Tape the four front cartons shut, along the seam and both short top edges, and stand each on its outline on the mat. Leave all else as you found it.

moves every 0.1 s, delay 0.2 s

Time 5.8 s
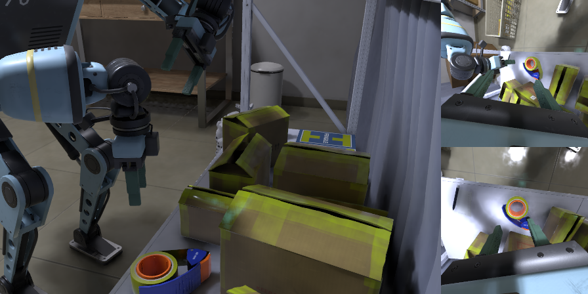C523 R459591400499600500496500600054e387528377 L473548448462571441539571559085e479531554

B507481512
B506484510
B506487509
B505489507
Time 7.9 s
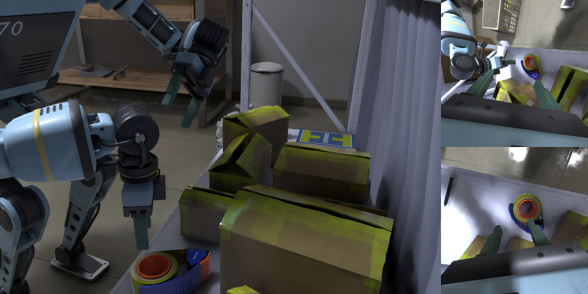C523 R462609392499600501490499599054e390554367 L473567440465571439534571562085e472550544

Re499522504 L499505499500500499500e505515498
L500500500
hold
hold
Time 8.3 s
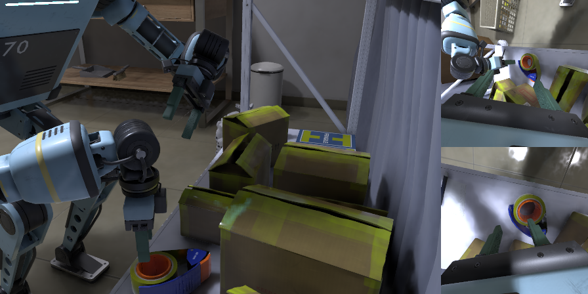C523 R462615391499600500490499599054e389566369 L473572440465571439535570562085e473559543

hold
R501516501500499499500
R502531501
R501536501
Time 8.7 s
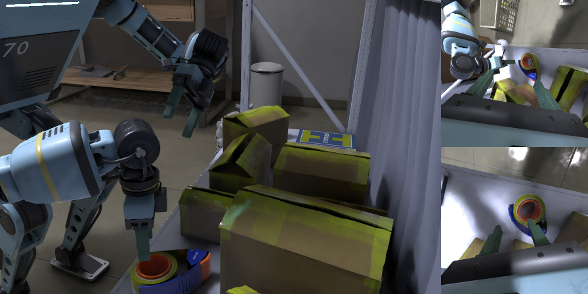C523 R462615391499600500490500599054e389566369 L473572440466571439535570562085e474559543

R501534501500499500500
R500530501
R500526500
R500523500
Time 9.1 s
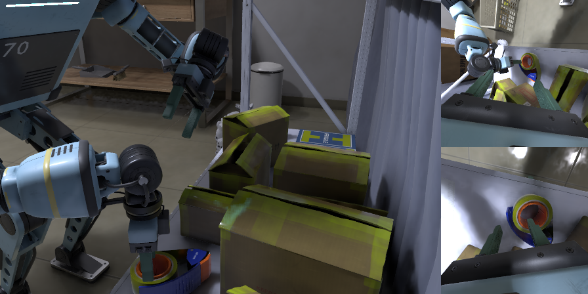C523 R463629392499600500488500599054e389569373 L473572440466571439535570562085e474559543

R500523500500500499500
R499524500
R499522500500500500460
R500513500500500500460
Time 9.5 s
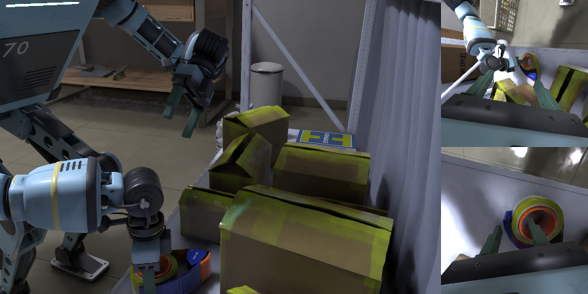C523 R463640392500600501488499599054e389570376 L473572440466571439535570562085e474559543

R500504500500500500460
R500500500500500500460
hold
hold
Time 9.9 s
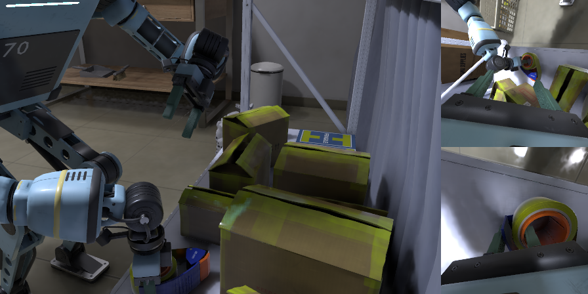C523 R463646392500600501488499599034e390571378 L473572440466571439535570562085e474559543

hold
hold
R500500500500500500500
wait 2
R500484500 L499500498
R501467500 L499500497
R502458500 L498500497
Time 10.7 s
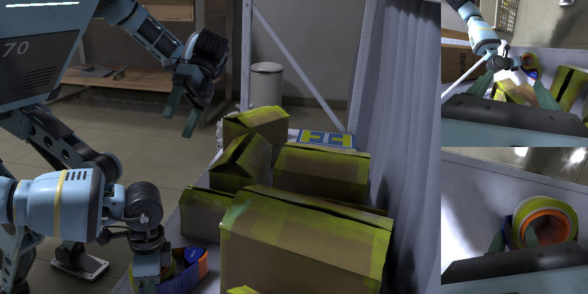C523 R463646392500600500488500599033e390571379 L473572440466571439535570562085e474559543

R500455500 L498501497
R501452501 L498500497
R502452501500498499500e503490486 L499500497
R504458503500491496500 L498500497
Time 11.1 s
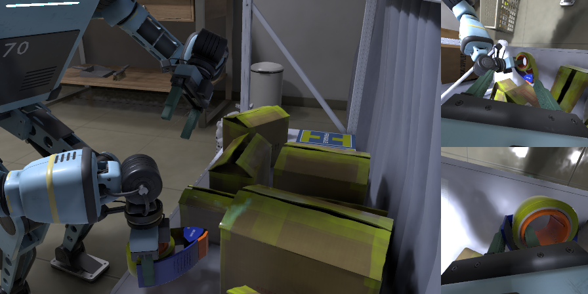C523 R463629392500600500488500599033e388569374 L472572438465571439535570562085e474560542

R507463505500484493500 L498500496
R511468509498475489500 L498500496
R515471511497468486500 L498500497
R514479510498470487500 L499500498
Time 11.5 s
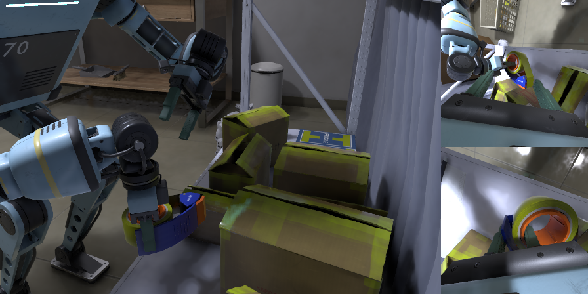C523 R464611393506600500475502597033e389565368 L472572437466571439535570562085e474560541

R512485509499475489500 L499500498
R510489508499478490500
R510489509499477490500 L499500498
R513485511498470487500 L499500497
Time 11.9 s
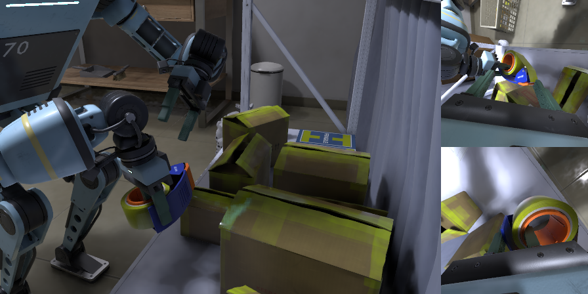C523 R470601397524597502437514577033e389562363 L471572436466571439535570562085e474560540

R516482515497463484500 L499500497
R516481516497460482500 L499500497
R516481517497460482500 L498500497
R515480516497459482500 L498500496
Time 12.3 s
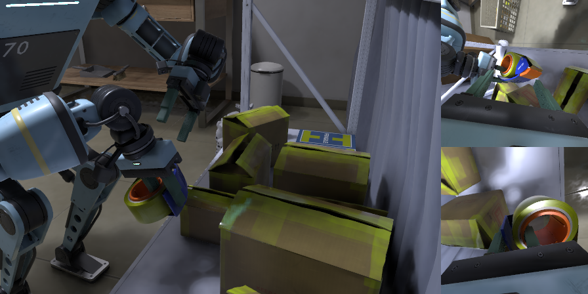C523 R476595403539591513414531540033e388558358 L471572435466571439535570562085e474561539

R514480517497459483500 L498500496
R513481516497460483500 L498500497
R513481516497461483500 L499500498
R512481516497461483500 L499500497
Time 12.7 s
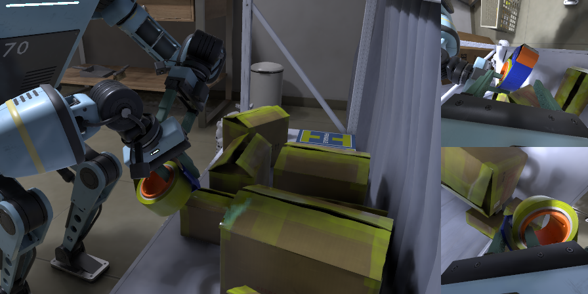C523 R482587410547580537418555483033e390552353 L470572433466571439535570562085e474561537

R511482515497463483500 L498500497
R507487510498475488500 L499500498
R502495504499490495500
hold
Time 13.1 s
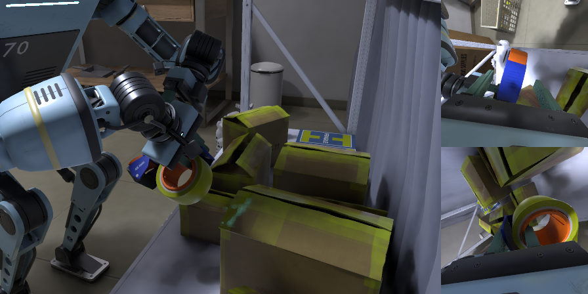C523 R488579417537571559458570443033e398547354 L469572432466571439535570562085e474561536

R499500500
R500500500500500501500
hold
hold
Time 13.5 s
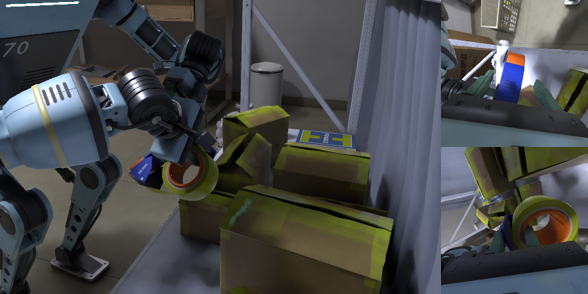C523 R488578419535570562466571439033e399547354 L469572432466571439535570562085e474562536

L500499499
hold
hold
hold
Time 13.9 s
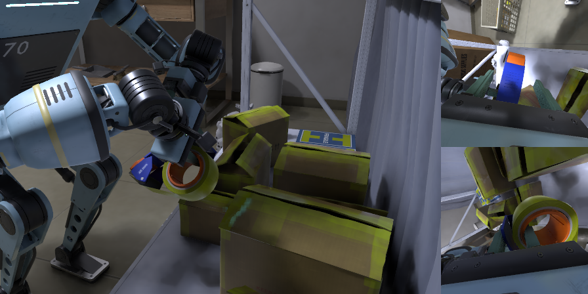C523 R488578419535570562466571439033e399547355 L469572431466571438535570562085e474561535

L495511492
L490521483
L487525479
L488524479
L490521482
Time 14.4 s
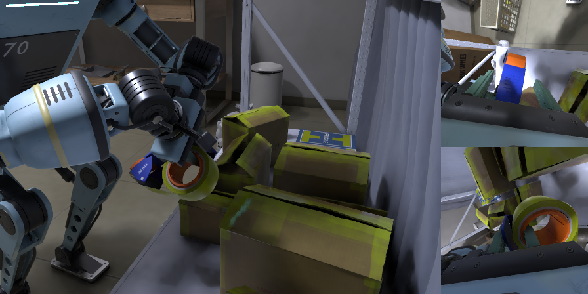C523 R488578419535570562466571439033e399547355 L467576428465571439535571562085e472564533

L491519485
L492517486
L493514488500500500460
L496507493500500499460
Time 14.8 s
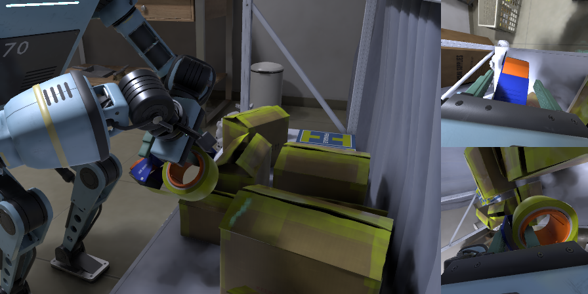C523 R488578419535570562466571439033e399547355 L463586420465571438535571562085e468568526

L499502498501500499460
L500500500500499500460
L501501501500499501490
L501500501500500501490
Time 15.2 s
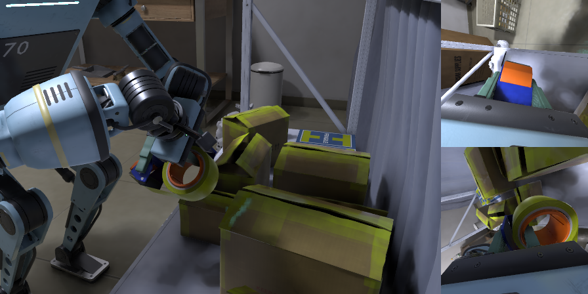C523 R488578419535570562466571439033e399547355 L460589416466571439536570562058e467569523

L501500501500500501490
R499498499
hold
L500500501500499501500
hold
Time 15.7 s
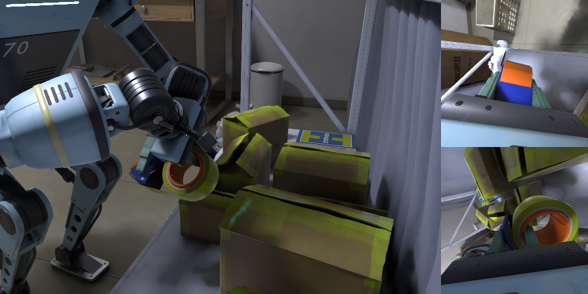C523 R488578419535570562466571439033e399547355 L461589416466571439536570562058e467569523

hold
L501501500
hold
hold
R499499500500500500523
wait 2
R500501500 L500498500
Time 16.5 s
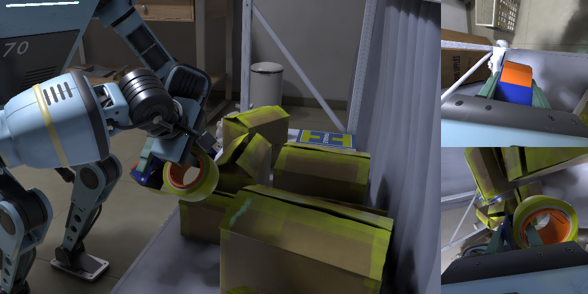C523 R488578419535570562466571439047e399547355 L461590416466571439535570562058e467569523

hold
R499499499
R494488490
R489477479
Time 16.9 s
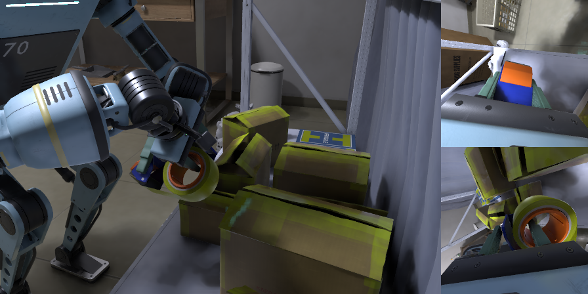C523 R488578419535570562466571438056e399547354 L461590416465571439534570562058e466569523

R487472475
R487474477e487485482 L502499503
R490480483 L512496521
R494488490501499500500 L523493540
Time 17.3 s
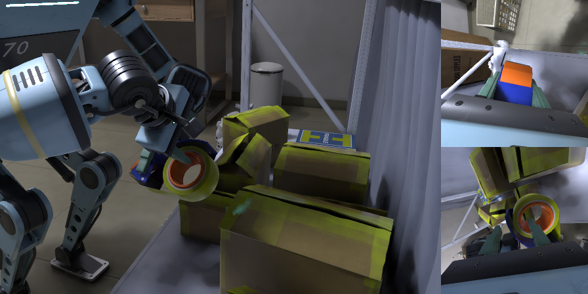C523 R483568410535570562466571438056e395543349 L461590416465571439534570562058e466569523

R497492494 L527491549
R498495495501502501500 L526490549499503498500
R503505502503515507500 L520490549497517492500
R508517511505527514500 L513492550495532485500
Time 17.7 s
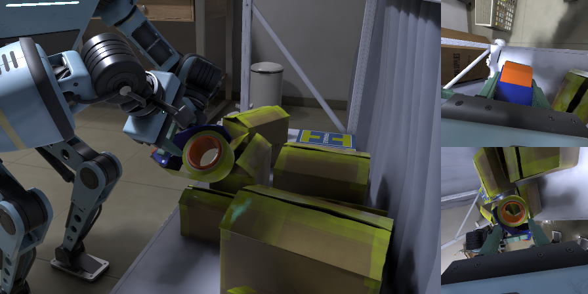C523 R481563405535570563466571439056e392539345 L470587433465571439535570562058e469566537

R511522516506532517500 L511493550494539482500
R511523517506534518500 L511494549494541482500
R510523518506534518500 L512494546494541482500
R509523520506534517528 L513496542495541482500
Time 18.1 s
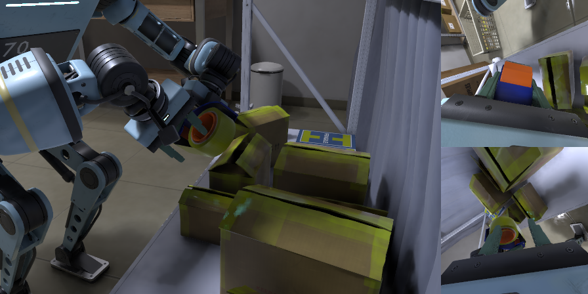C523 R485570410543574552432564465056e393542347 L476584456455575452572562530058e473555552

R508525523506534517500 L513498537495541482500
R507526526506534518500 L514500531494541482500
R506525529506534518500 L515502525494541482500
R505526532506535517500 L516503519494541482500
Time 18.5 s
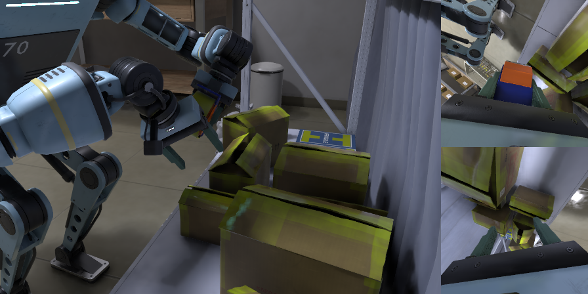C523 R489581419545582536411544512084e400548357 L482582473453585475587540473058e478547557

R505527535506535517500 L516504513494541482500
R504527536506534517500 L517505509494540482500
R503527538506534517500 L518506507493540482500
R503525536506532516500 L517505506494538484500
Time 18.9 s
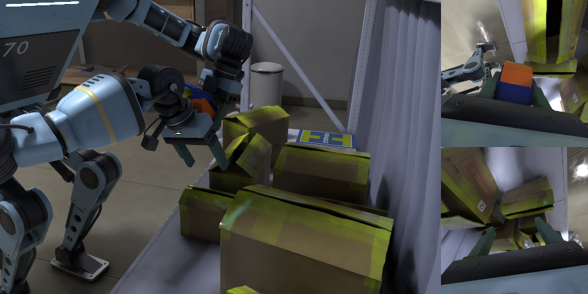C523 R491592434537590522423517561084e409556375 L489584481468594492560514422058e481543557

R502515522504519510500 L510502504497523491500
R500505507501506503500 L503500501499508497500
L500499499499501500500
hold
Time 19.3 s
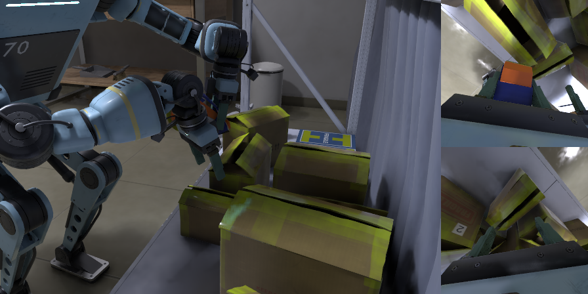C523 R493601446526595516448500586084e415559394 L495586483483599497522500402058e482540558

R502502501501500499500
R509516505503501495500
R516530510505501492500
R514534509504500493500
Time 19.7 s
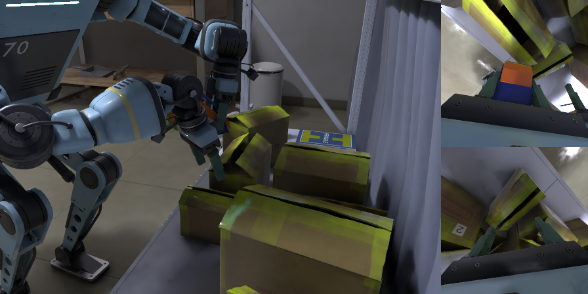C523 R493602446528594517449500586084e415559395 L495586483483599496522500402058e482540558

R509532506502500495500
R504528503501500497500e497504505
R501524501
R500519498
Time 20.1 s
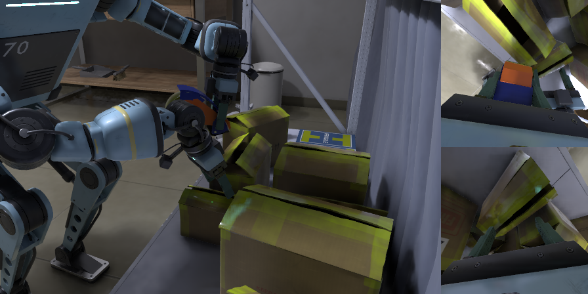C523 R499617450536591521449500586084e412562400 L495586483483599496522500402058e482540558

R499514499
R499509500
R497506499
R487506495500499501500
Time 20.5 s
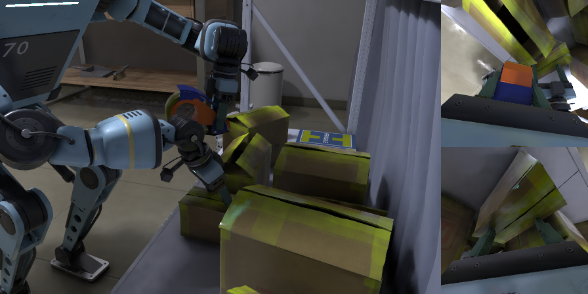C523 R499623450537590522449500586084e412563401 L495586483483599496522500402058e482540558

R476506489
R470506485499499501500
R470506486499498501500
R470507486
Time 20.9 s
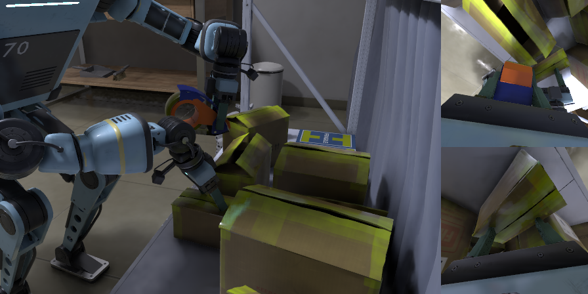C523 R493623447538590522448500586084e408566397 L495586483483599496522500402058e482540558

R469507485499498502500
R469507485
R472507486499499502500
R480507491
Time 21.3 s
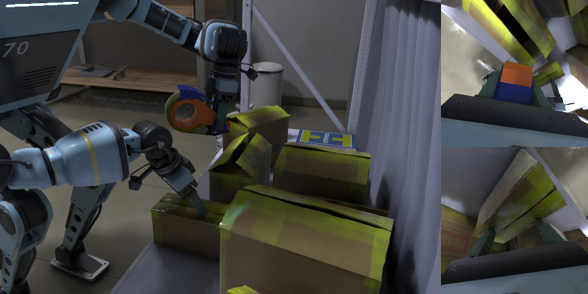C523 R481623441537590524446500584084e397570388 L495586483483599496522500402058e482540558

R491505496499500502470 L501500498
R493498500500505501500 L506503487500503501500
R490491502500512500500e492504502 L512506475500506501500
R488490506500521499500 L514507469500507500500
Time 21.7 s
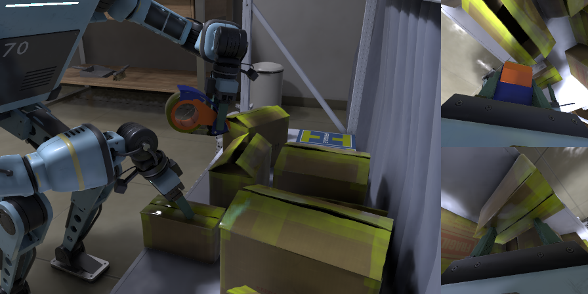C523 R474623439537590523446501584071e391572383 L495586482483599496521500402058e482540558

R484495508500527498500 L514507468500507500500
R481499509501530497500 L514507469500507500500
R481499509501531496500 L514507469500507500500
R480500508500531496500 L514507469500507500500
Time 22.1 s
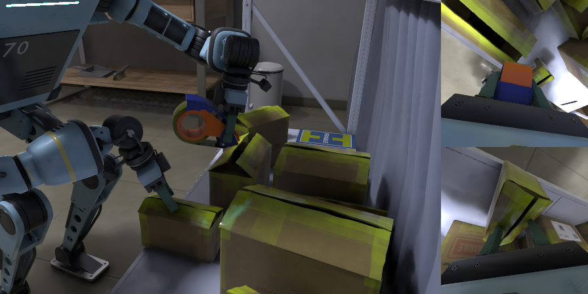C523 R468620441545589510478501597054e385576388 L501590468482598498511500401058e486544544

R481500508500529497500 L513508469499508500500
R488504505500518498500 L504511469499510500500
R496509501e497501505 L495514469500511500500
R500511499500501500500e501500497 L491515470500512499500
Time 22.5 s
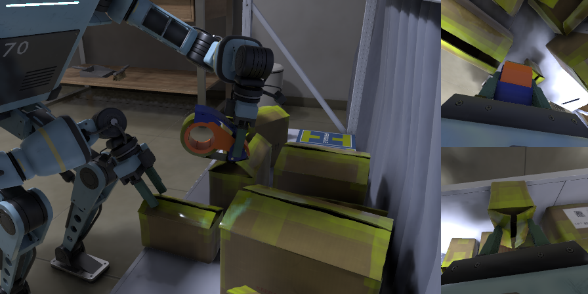C523 R460620445549587490521500598054e374582402 L507594455482598500499500400058e489545528

R500510499 L490515470500512500500
R500507500 L490515470500512500500
L490516469500513500500
L491516469500512500500
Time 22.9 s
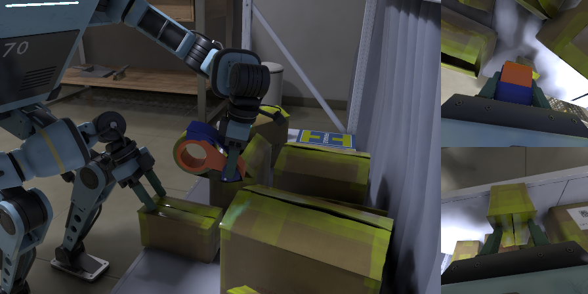C523 R460622444550586488524500597054e373583404 L503600441483598504480500402058e488547514

L492514472500511501500
L495508483500507500500
hold
hold
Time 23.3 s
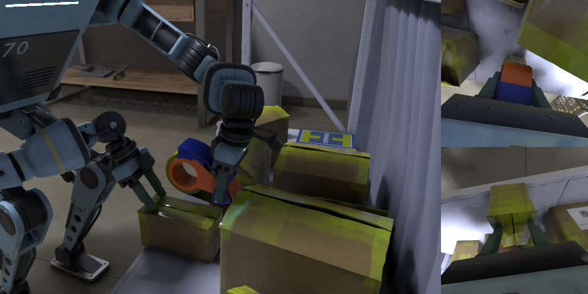C523 R460623444550586488524500597054e373583404 L499607428484598507463500407058e485547499

L500500500500500501500
R500507500 L500500500
L500501500
L498510500500501501500
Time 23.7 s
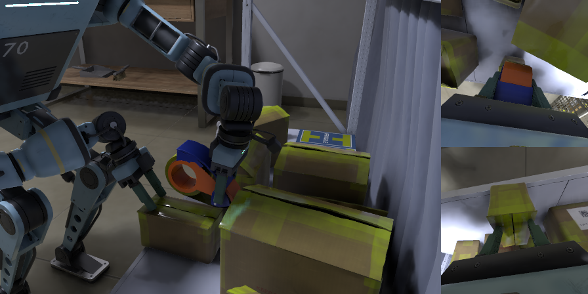C523 R460623444550586488524500597054e373583404 L499607428484599507462500407058e484547498

R500506500 L495520500500502501500
L494523500500503500500
L496521500
L498517499
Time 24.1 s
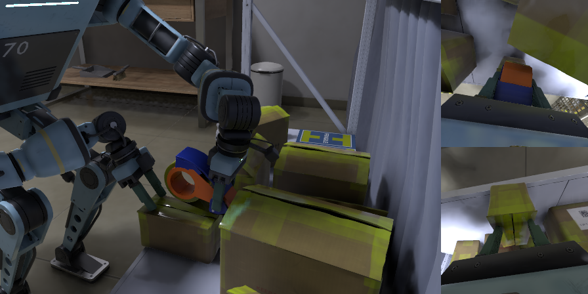C523 R460623444550586488524500597054e373583404 L498613428484598507461500408058e483549497

L500514500
L500508500
hold
hold
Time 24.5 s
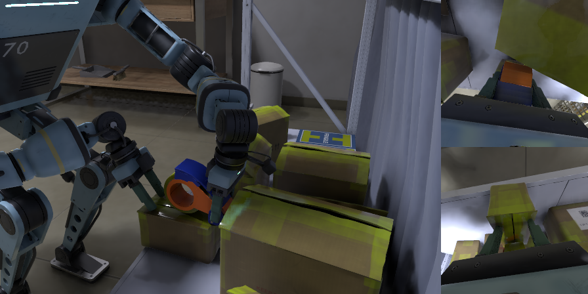C523 R460623444550586488524500597054e373583404 L497619427485599506460500409058e481551496

hold
hold
R492492495501499500476 L498506502
R485481489500497500500 L498507502
R485481481500488497500
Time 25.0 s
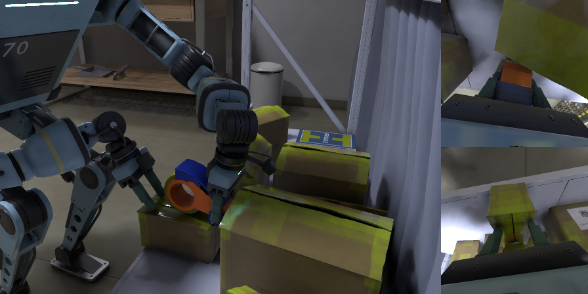C523 R459622444549586488524500597054e373583404 L497619427485599506460500409058e481551495

R486490475500479496500
R488493471500475496500e483485440
R492490470500474496500e489479438
R494487470500474497500e494473440
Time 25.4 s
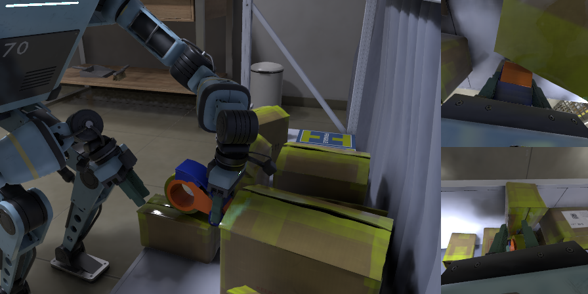C523 R452616435555584499502500600030e365582390 L497619427485599507460500409058e481551495

R498486471501473498500e498469444 L496506503
R506490481503472498500e507468454 L486506507
R514494491505471497500e516470464 L476507511
R517497494506471496500 L472508513
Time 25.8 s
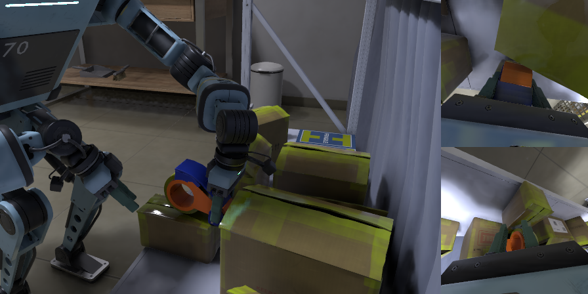C523 R450610423554581522461500592030e362570364 L497619428485599506460500408058e481551496

R517498494506472496500 L472508513e498510519
R516498494505473496500 L473508513
R515497495505474497500 L473508513
R515497495505474497500 L473508513
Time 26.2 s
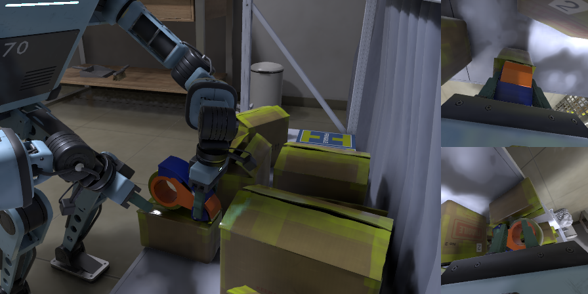C523 R457609421542575550426497567030e371558350 L486619432486599507460500409058e480554503

R514498495505473496500 L473508513
R513498495505472496500 L473508513
R513497495506471496500 L472509513
R514504504505476497500 L474509513
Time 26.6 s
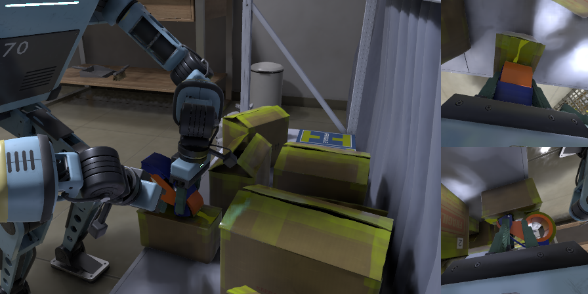C523 R463608418521569569405498532030e382551349 L476619437485599507460500409058e479558509

R516519522503487498500 L478509511501500502500
R516530535 L483509509
R515529536 L485509508
R512523527 L485509508
